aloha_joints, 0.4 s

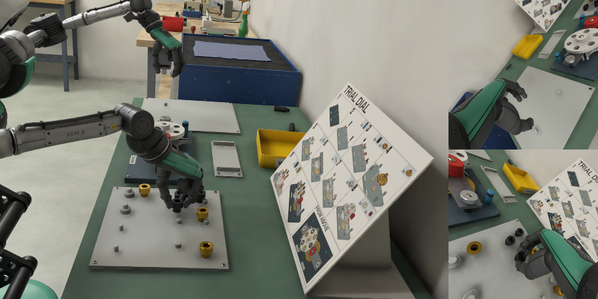R joints 128 68 -108 104 94 -53 10, 589 -255 32, -1 2 -100, 89 45 0, 16, tips 15 31 124, 24 62 126, 6 62 125, -10 40 59, -21 40 54. L joints 145 81 -109 97 105 -72 -10, 544 384 137, 1 0 -100, -89 45 0, 45, tips 15 -16 124, 24 -76 125, 6 -76 125, -10 -41 66, -21 -39 60. Torso joints 135. Base. Camera 576 -1062 505, 11 91 -40, 99 -8 9
[2.537, 1.409, -1.900, 1.695, 1.825, -1.263, -0.170, 0.47, 0.015, -0.016, 0.124, 0.024, -0.076, 0.125, 0.006, -0.076, 0.125, -0.010, -0.041, 0.066, -0.021, -0.039, 0.060, 2.232, 1.187, -1.891, 1.814, 1.634, -0.931, 0.166, 0.16, 0.015, 0.031, 0.124, 0.024, 0.062, 0.126, 0.006, 0.062, 0.125, -0.010, 0.040, 0.059, -0.021, 0.040, 0.054, 0.135, 0.000, 0.000, 0.000]

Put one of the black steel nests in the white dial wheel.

[2.536, 1.409, -1.901, 1.693, 1.826, -1.262, -0.172, 0.47, 0.015, -0.016, 0.124, 0.024, -0.077, 0.125, 0.006, -0.077, 0.125, -0.010, -0.041, 0.066, -0.021, -0.039, 0.060, 2.335, 1.086, -1.865, 1.843, 1.655, -1.022, 0.309, 0.01, 0.018, 0.054, 0.115, 0.022, 0.050, 0.122, 0.005, 0.051, 0.120, -0.010, 0.041, 0.057, -0.021, 0.041, 0.052, 0.135, 0.000, 0.000, 0.000]
